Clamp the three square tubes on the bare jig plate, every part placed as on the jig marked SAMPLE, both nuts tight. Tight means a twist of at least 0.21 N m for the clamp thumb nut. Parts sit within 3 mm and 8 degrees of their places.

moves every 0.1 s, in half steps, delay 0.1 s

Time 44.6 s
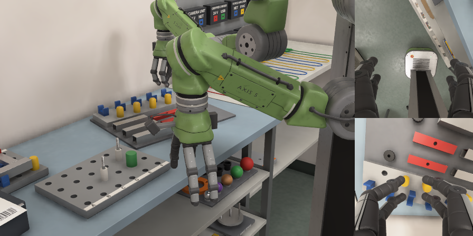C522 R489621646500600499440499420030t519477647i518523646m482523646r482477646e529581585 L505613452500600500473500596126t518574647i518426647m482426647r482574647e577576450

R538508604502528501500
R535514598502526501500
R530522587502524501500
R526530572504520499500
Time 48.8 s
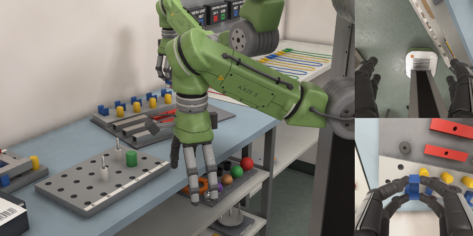C522 R488621648500600501441501419013t519487646i518516646m482515645r482486645e529582586 L505613452500600500473500596126t518574647i518426647m482426647r482574647e577576450

R459500389498464501500
R459500389498466499500
R459500387498466499500
R459498387498466499500
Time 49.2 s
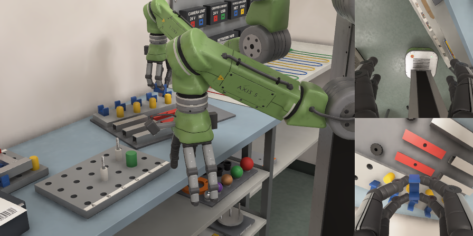C522 R479621625500600501464501407013t519487646i518516646m482515645r482486645e529585572 L505613452500600500473500596126t518574647i518426647m482426647r482574647e577576450

R459500387498466501500
R459500387498464501500
R459498387498464501500
R459498389498466499500
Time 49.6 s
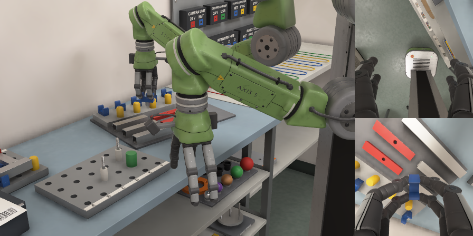C522 R469621601500600501489501401013t519487646i518516646m482515645r482486645e530585561 L505613452500600500473500596126t518574647i518426647m482426647r482574647e577576450

R459500389498466499500
R459500389498466501500
R461498388498466501500
R462498390498466501500
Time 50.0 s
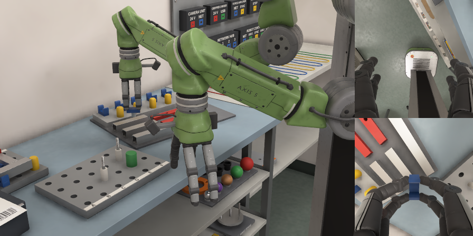C522 R460621578500600501514501401013t519487646i518516646m482515645r482486645e528585554 L505613452500600500473500596126t518574647i518426647m482426647r482574647e577576450

R460498391498466501500
R460498391498466501500
R459498389498466501500
R459498389499466502500
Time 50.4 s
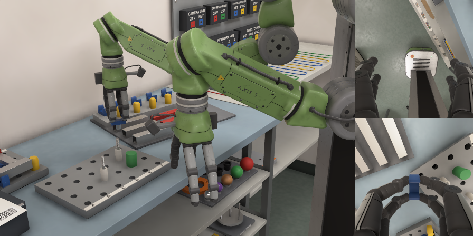C522 R451621554501600501538500408013t519487646i518516646m482515645r482486645e523585548 L505613452500600500473500596126t518574647i518426647m482426647r482574647e577576450

R460498391499466502500
R460500391498466501500
R459502389498466501500
R461508393499466502500
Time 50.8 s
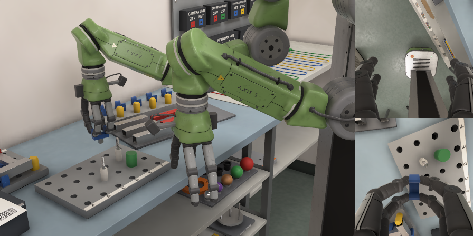C522 R441622530501600501560500420013t519487646i518516646m482515645r482486645e514583540 L505613452500600500473500596126t518574647i518426647m482426647r482574647e578576450

R462514396499468502500
R467520408499472502500
R474528426497476503500
R482536449497484503500
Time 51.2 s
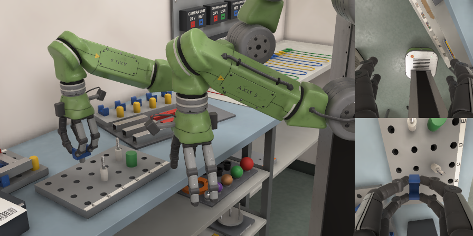C522 R434627511501600501576500435013t519487646i518516646m482515645r482486645e506582531 L505613452500600500473500596126t518574647i518426647m482426647r482574647e578576450

R490538472499492502500
R497530490499496502500
R500514500
Re502466501
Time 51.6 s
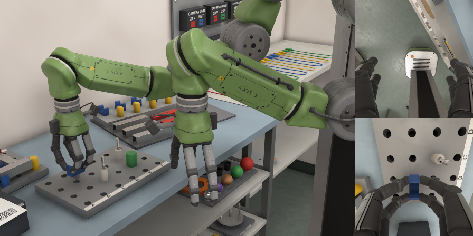C522 R432633507500600500579500438013t519487646i518516646m482515645r482486645e505584530 L505613452500600500473500596126t518574647i518426647m482426647r482574647e578576450

Re501464502
Re500462500
Re500462500
Re500462500
Re500462500
Re500462500
Re500462500
Re500462500
Re500462500
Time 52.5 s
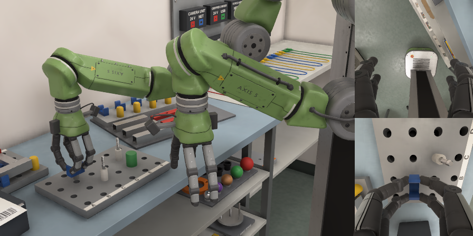C522 R432633507499600500579500438013t519487646i518516646m482515645r482486645e505584530 L505613452500600500473500596126t518574647i518426647m482426647r482574647e578576450

hold
Rt500530482i500457471
hold
R501500504498498501500
R501502504496494501500
hold
R502504501
R502508501
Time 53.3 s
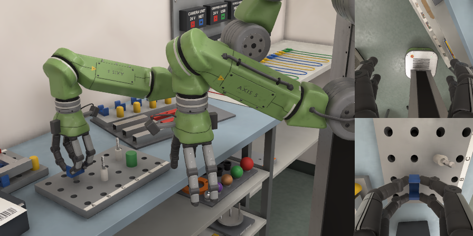C522 R432634507499600498580500440013t519487646i518516646m482515645r482486645e505585531 L505613452500600500473500596126t518574647i518426647m482426647r482574647e578576450

R502510499
R502518499
R502524499
R502518501
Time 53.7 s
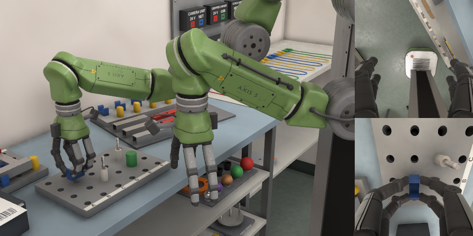C522 R432637507499600498580499440013t519487646i518516646m482515645r482486645e506586531 L505613452500600500473500596126t518574647i518426647m482426647r482574647e578576450

hold
R502498501500500500500
hold
Rt500523488i500466480m500467481r500532482
Rt500508497i500487496m500488496r500512496
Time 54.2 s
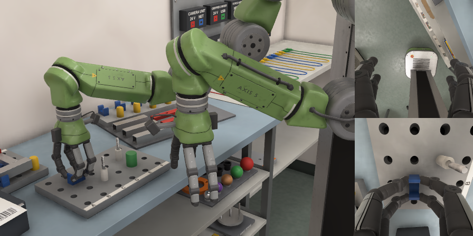C522 R432639507499600498580499440013t519487646i518516646m482515645r482485645e506586531 L505613452500600500473500596126t518574647i518426647m482426647r482574647e578576450

Rt500499500i500500501m500500501r500500501
Rt500499500i500501500m500501500r500499500
Rt500499499i500501499m500501499r500499499
Rt500499499i500502499m500501499r500499499
Rt500494500i500505500m500505500r500495500
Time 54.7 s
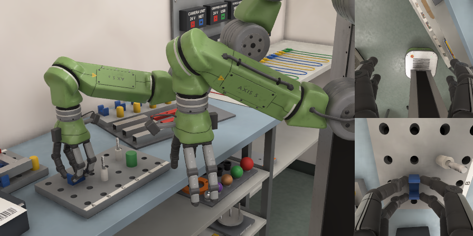C522 R432639507499600498580499440018t519484646i518518646m482517646r482483646e506586531 L505613452500600500473500596126t518574647i518426647m482426647r482574647e578576450

Rt500492500i500506500m500507500r500493500
Rt500494501m500506501r500494501
Ri500502501m500503501r500497501
R502496499
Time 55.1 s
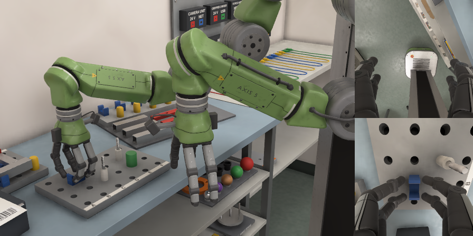C522 R432639507499600498580499440031t519477646i518524646m482523646r482477646e506586531 L505613452500600500473500596126t518574647i518426647m482426647r482574647e578576450

R502484499
R501468504500502500500
R501460518500508500500
R502462539500516500500
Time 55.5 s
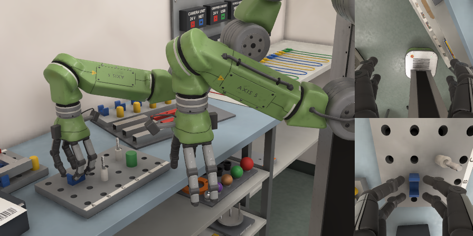C522 R432635508499600498579499439031t519477646i518524647m482524647r482476647e505585531 L505613452500600500473500596126t518574647i518426647m482426647r482574647e578576450

R503472564500528500500
R500482583499538498500
R501490601501546498500
R499496612502552499500
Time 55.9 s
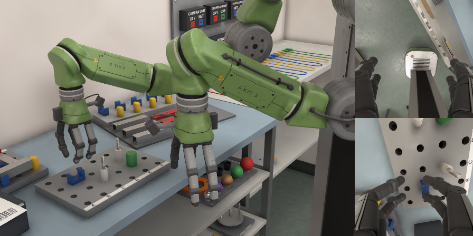C522 R432630523499600498564499423031t519477646i518524647m482524647r482476647e507585538 L505613452500600500473500596126t518574647i518426647m482426647r482574647e578576450

R501498618502554499500
R501500620501554498500
R501498620501556498500
R499498620502556499500
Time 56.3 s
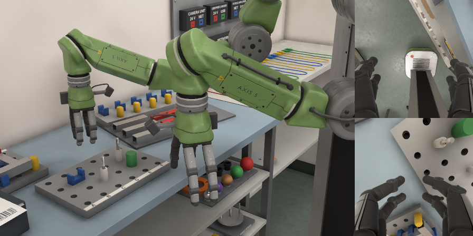C522 R432629548499600498528499404031t519477646i518524647m482524647r482476647e507586548 L505613452500600500473500596126t518574647i518426647m482426647r482574647e578576450

R499498620502556499500
R501498620502556499500
R501498618502554499500
R501498620502554499500
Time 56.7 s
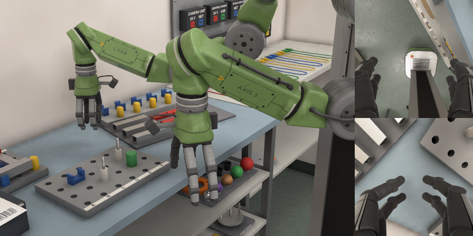C522 R432629574500600499486499401031t519477646i518524647m482524647r482476647e504585559 L505613452500600500473500596126t518574647i518426647m482426647r482574647e578576450

R501498620502554499500
R501498618502554499500
R501496612502552501500
R501496603502550501500
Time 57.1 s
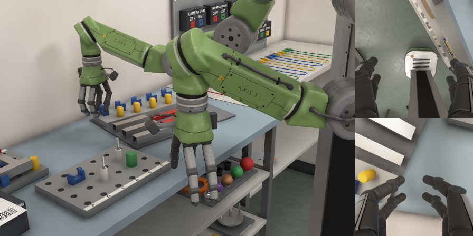C522 R432630600501600499448500415031t519477646i518524647m482524647r482476647e500580571 L505613452500600500473500596126t518574647i518426647m482426647r482574647e578576450

R502498591501544502500
R501500579501536502500
R501508558502526499500
R501514535502518499500
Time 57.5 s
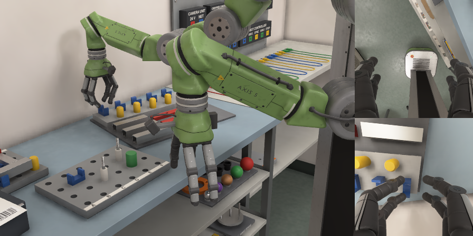C522 R432630620500600499425499434031t519477646i518524647m482524647r482476647e497573581 L505613452500600500473500596126t518574647i518426647m482426647r482574647e578576450

R502512514
hold
hold
R503496497501500502500
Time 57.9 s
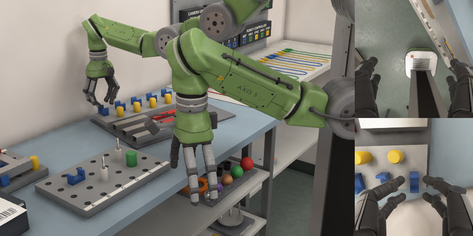C522 R432633623501600499421500439031t519477646i518524647m482524647r482476647e497573582 L505613452500600500473500596126t518574647i518426647m482426647r482574647e578576450

hold
hold
hold
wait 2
R503496495
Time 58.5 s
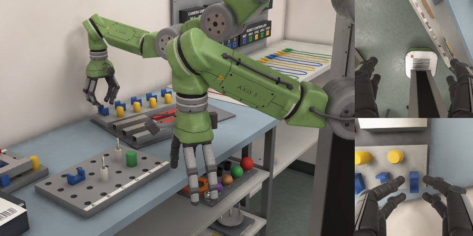C522 R432632623500600499421500439031t519477646i518524647m482524647r482476647e497573582 L505613452500600500473500596126t518574647i518426647m482426647r482574647e578576450

hold
hold
hold
R502506499
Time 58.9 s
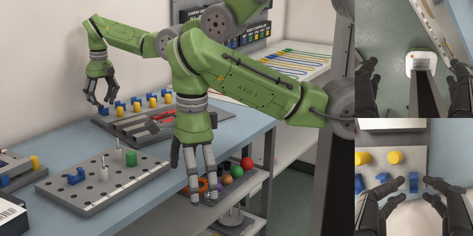C522 R432632622500600499421500439031t519477646i518524647m482524647r482476647e497573582 L505613452500600500473500596126t518574647i518426647m482426647r482574647e578576450

R502514499502500499500
R502518499
R502518499
R504514499
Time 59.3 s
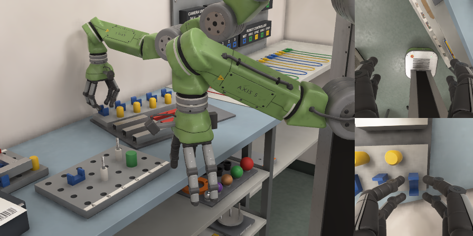C522 R431636623501600500421500439031t519477646i518524647m482524647r482476647e497573582 L505613452500600500473500596126t518574647i518426647m482426647r482574647e578576450

R504508499
hold
hold
hold
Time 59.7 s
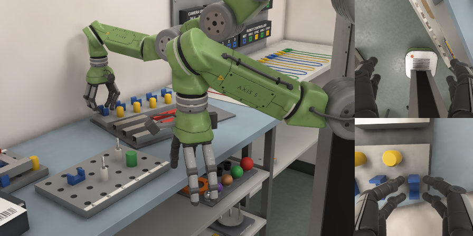C522 R432638623500600500421500439031t519477646i518524647m482524647r482476647e497574582 L505613452500600500473500596126t518574647i518426647m482426647r482574647e578576450

Rt500504500i500494500m500494500r500505500
hold
Rt500505500i500494500m500494500r500505500
Rt500504501i500494500m500494500r500505500
Rt500504500i500494500m500494500r500505500
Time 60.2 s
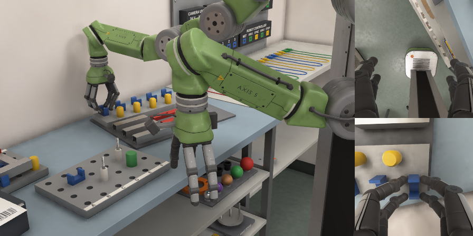C522 R432638623500600500421500439020t519482647i518518647m482517647r482482647e497574582 L505613452500600500473500596126t518574647i518426647m482426647r482574647e578576450

Rt500505500i500494500m500494500r500505500
Rt500506497i500490496m500491496r500509496
Rt500519491i500473486m500473486r500526487
Rt500529483i500459472m500459473r500540474
Rt500532481i500456469m500457469r500544470
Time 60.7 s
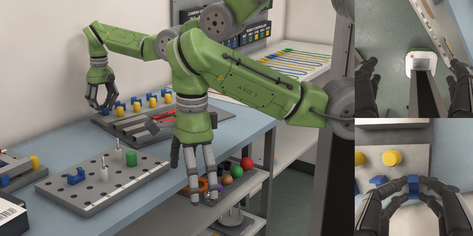C522 R432638623500600500421500439014t519484646i518514647m482514646r482484646e497574582 L505613452500600500473500596126t518574647i518426647m482426647r482574647e578576450

R502488499m500457470r500543471
R502474499i500457470
R503458495
R504450491
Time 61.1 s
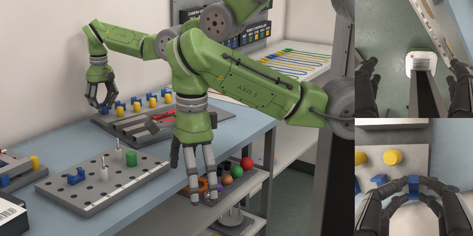C522 R431635623500600500421500439013t519485646i518514646m482514646r482485646e497573582 L505613452500600500473500596126t518574647i518426647m482426647r482574647e578576450

R504458468500498500500
R501478434500496500500
R501494404500494500500
R501498388499492498500
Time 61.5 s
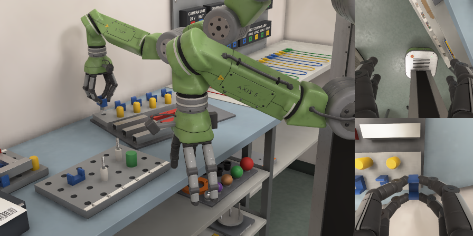C522 R431628613499600500422500437013t519485646i518514646m482514646r482485646e499578575 L505613452500600500473500596126t518574647i518426647m482426647r482574647e578576450

R501498382499490498500
R502498379499492498500
R502500379499492498500
R501498380498492501500
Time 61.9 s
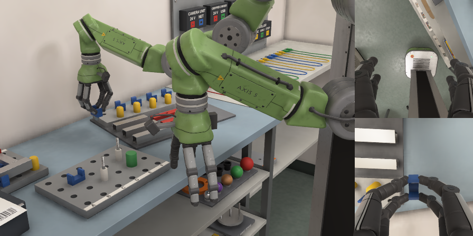C522 R431628588500600501426501433013t519485646i518514646m482514646r482485646e502584562 L505613452500600500473500596126t518574647i518426647m482426647r482574647e578576450

R501498380498492501500
R501498382498492499500
R503498381499490498500
R503498381500490500500
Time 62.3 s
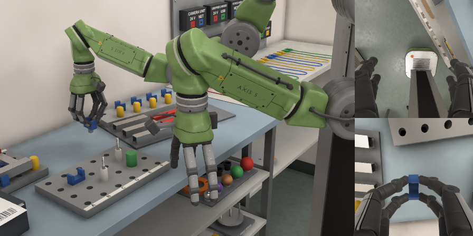C522 R430628563500600500431500428013t519485646i518514646m482514646r482485646e504587551 L505613452500600500473500596126t518574647i518426647m482426647r482574647e578576450

R501498382498492501500
R501500388498492501500
R501502398498492501500
R501506413498494501500
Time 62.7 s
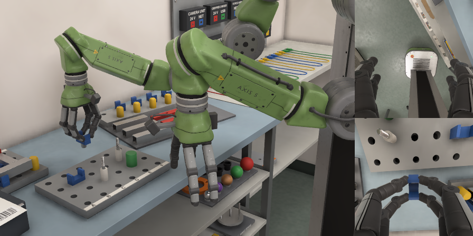C522 R430628538500600501435500424013t519485646i518514646m482514646r482485646e504587541 L505613452500600500473500596126t518574647i518426647m482426647r482574647e578576450

R503514433500496500500
R503524458
R502520477498498501500
hold
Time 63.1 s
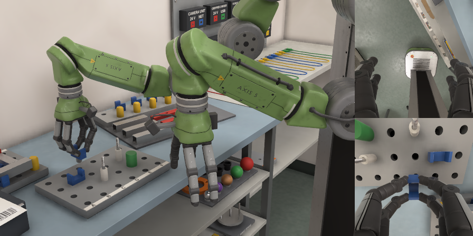C522 R430632525500600501437501422013t519485646i518514646m482514646r482485646e504588537 L505613452500600500473500596126t518574647i518426647m482426647r482574647e578576450

R502500499
hold
hold
hold
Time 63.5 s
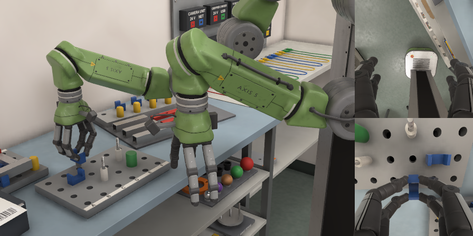C522 R430633525500600500438500422013t519485646i518514646m482514646r482485646e504588537 L505613452500600500473500596126t518574647i518426647m482426647r482574647e578576450

hold
R502498501
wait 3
R502502501
R502506501500498500500t499530483i500457469r500542472
R502508499
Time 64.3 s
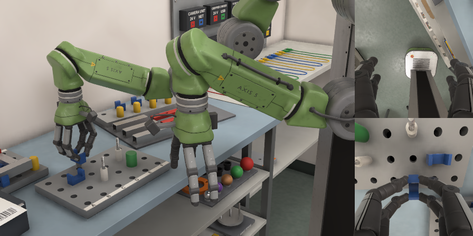C522 R430634525500600500438500421013t519485646i518514646m482514646r482485646e504589537 L505613452500600500473500596126t518574647i518426647m482426647r482574647e578576450

R502510499
R502518499
R502524501
R502516499
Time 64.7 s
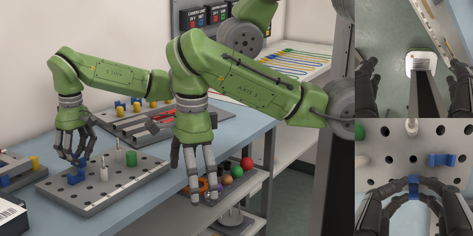C522 R430638525500600500439500421013t518485646i518514646m482514646r482485646e505590537 L505613452500600500473500596126t518574647i518426647m482426647r482574647e578576450

hold
hold
R504498501
hold
Rt500524488i500465479m500466480r500534481
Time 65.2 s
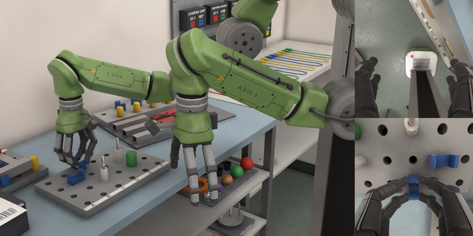C522 R430639525500600500439500421013t518485646i518514646m482514646r482485646e505590537 L505613452500600500473500596126t518574647i518426647m482426647r482574647e578576450

Rt500508497i500487495m500487495r500513495
Rt500499500i500500501m500500501r500500501
Rt500499500i500501500m500501500r500499500
Rt500499500i500501500m500501500r500499500
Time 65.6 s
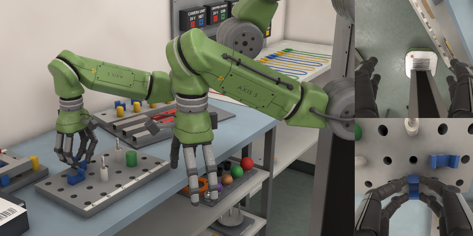C522 R430639525500600500438500421018t518483646i518516647m482517647r482483647e505590537 L505613452500600500473500596126t518574647i518426647m482426647r482574647e578576450

R502500499t500498499i500501499m500501499r500498499
Rt500495499i500506499m500506499r500495499
Rt500493500i500508499m500508499r500493500
Rt500495501i500506500m500506500r500495500
Rt500498501r500498501
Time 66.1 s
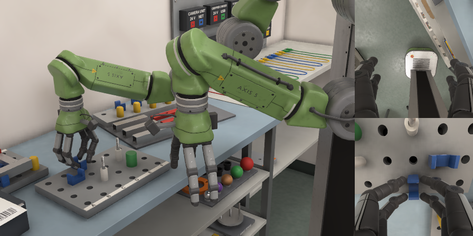C522 R430639525500600500439500421029t518477646i518522646m482522646r482478646e505590537 L505613452500600500473500596126t518574647i518426647m482426647r482574647e578576450

R502496501
R502484501
R503470503
R504462515500502500500
